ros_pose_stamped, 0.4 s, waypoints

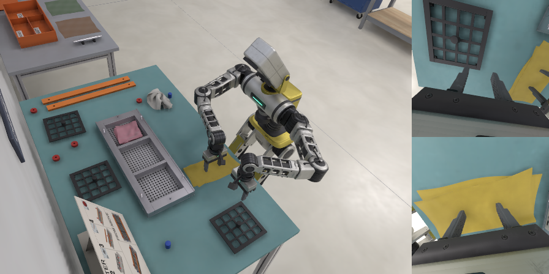R 434 113 29, 0 0 -100, 100 0 0, 68. L 458 344 122, 0 0 -100, 1 -100 0, 50. Base. Camera 1080 845 1267, -43 -54 -73, -84 54 9
right_pose: {position: {x: 0.4337, y: 0.1129, z: 0.0291}, orientation: {x: 0.707, y: 0.707, z: -0.001, w: 0.001}}
right_gripper: {position: 0.0684}
left_pose: {position: {x: 0.4584, y: 0.3436, z: 0.1220}, orientation: {x: -1.000, y: -0.004, z: -0.002, w: 0.001}}
left_gripper: {position: 0.0500}
base: {forward: 0.0000, left: 0.0000, turn_left: 0.000}

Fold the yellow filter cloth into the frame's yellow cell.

right_pose: {position: {x: 0.4333, y: 0.1128, z: 0.0149}, orientation: {x: 0.707, y: 0.707, z: 0.000, w: 0.001}}
